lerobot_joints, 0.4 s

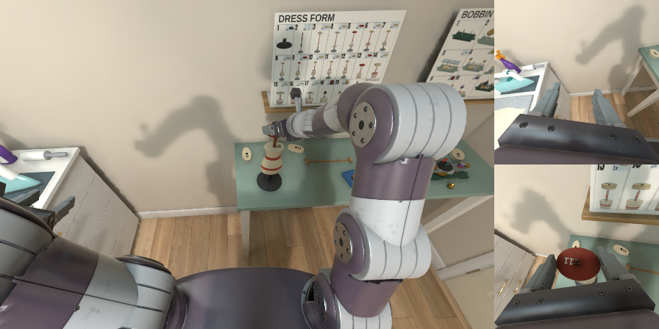R joints 1 20 1 116 -75 -18 -120, 571 -129 324, 71 28 -64, 37 -93 0, 78. L joints 80 -19 27 127 -102 -55 -151, 284 440 370, 83 14 -54, -8 -93 -37, 61. Torso joints 733. Base. Camera 17 -3 804, 63 -3 -77, -4 -100 0
{"right_j1.pos": 0.6, "right_j2.pos": 19.5, "right_j3.pos": 1.5, "right_j4.pos": 115.9, "right_j5.pos": -75.3, "right_j6.pos": -17.6, "right_j7.pos": -119.9, "right_grip.pos": 83, "left_j1.pos": 80.1, "left_j2.pos": -18.8, "left_j3.pos": 27.4, "left_j4.pos": 126.7, "left_j5.pos": -102.4, "left_j6.pos": -54.5, "left_j7.pos": -151.3, "left_grip.pos": 65, "t1.pos": 733.1, "forward.pos": 0.0, "left.pos": 0.0, "turn_left.pos": 0.0}

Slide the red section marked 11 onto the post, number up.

{"right_j1.pos": 0.8, "right_j2.pos": 21.2, "right_j3.pos": 15.1, "right_j4.pos": 111.6, "right_j5.pos": -49.8, "right_j6.pos": -23.1, "right_j7.pos": -147.5, "right_grip.pos": 79, "left_j1.pos": 80.2, "left_j2.pos": -18.8, "left_j3.pos": 27.4, "left_j4.pos": 126.7, "left_j5.pos": -102.4, "left_j6.pos": -54.6, "left_j7.pos": -151.4, "left_grip.pos": 65, "t1.pos": 733.2, "forward.pos": -0.1, "left.pos": 0.1, "turn_left.pos": 0.0}
